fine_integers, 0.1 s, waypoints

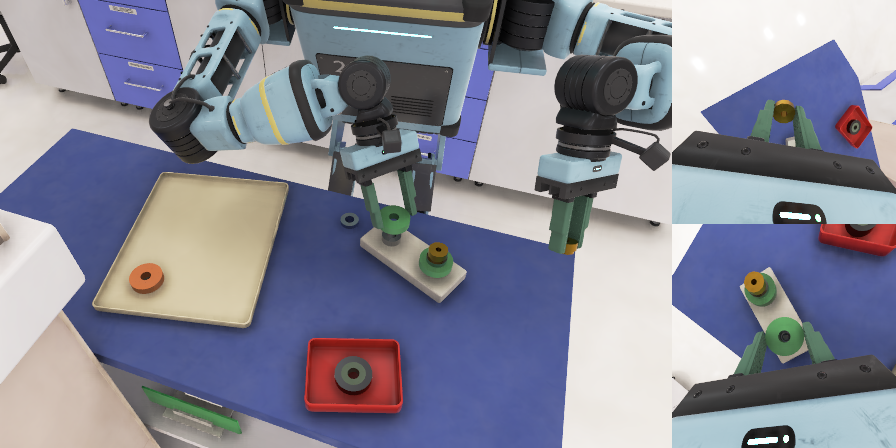R 442 72 85, 39 32 -86, 64 -77 0, 51. L 496 314 140, 47 7 -88, 63 -72 28, 27. Base. Camera 1022 109 697, -65 -15 -74, -21 98 -1
44242,7153,8516,-27037,-9789,-7303,5101,49614,31389,14047,27231,11131,7190,2717,0,0,0

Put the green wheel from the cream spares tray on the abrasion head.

44225,7055,8414,-27038,-9788,-7307,4517,49658,31395,14086,27226,11130,7192,2129,6,-50,-3
